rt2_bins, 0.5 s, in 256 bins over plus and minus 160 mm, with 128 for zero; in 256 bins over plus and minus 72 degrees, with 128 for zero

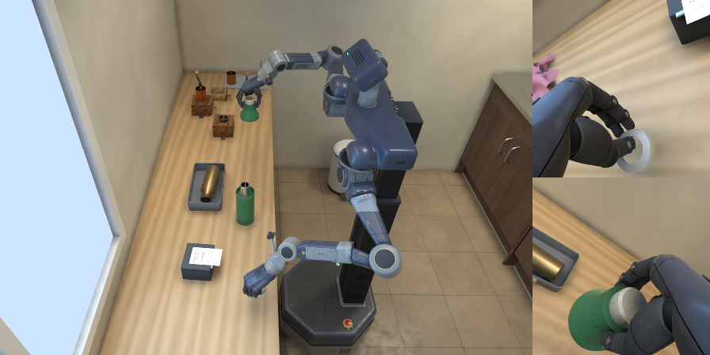R 439 -349 363, 0 0 -100, 100 -8 0, 50, tips 15 15 124, 24 80 126, 6 80 126, -10 43 56, -22 42 51. L 406 412 79, 0 1 -100, -94 -33 0, 4, tips 15 -36 125, 24 -56 126, 6 -55 125, -10 -41 61, -22 -40 55. Base. Camera 416 1204 1346, -3 -74 -67, -100 1 3

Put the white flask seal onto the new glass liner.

0 128 128 128 128 128 128 161 128 128 128 128 128 128 128 128 128 128 128 128 128 128 128 144 41 181 128 128 101 255 128 128 128 128 128 128 128 128 128 128 128 128 128 128 128 128 128 128
